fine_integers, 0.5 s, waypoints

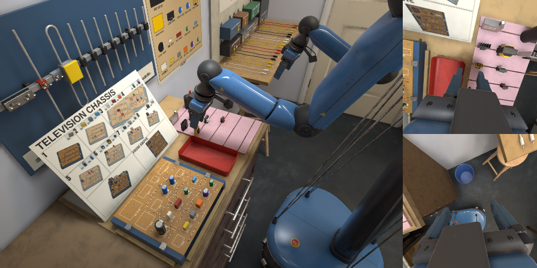R 456 -159 117, 30 0 -96, 0 -100 0, 94. L 543 340 110, 25 6 -97, 21 -98 0, 36. Base. Camera 64 842 707, 49 -53 -69, -76 -64 -4
45592,-15922,11694,-31064,-59,-4690,9400,54293,34045,10998,-30665,-3284,-3964,3555,0,0,0

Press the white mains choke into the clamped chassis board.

45588,-15925,11690,-31056,-61,-4690,9400,58051,24326,7167,-30713,-3266,-4001,3555,-1,-6,1
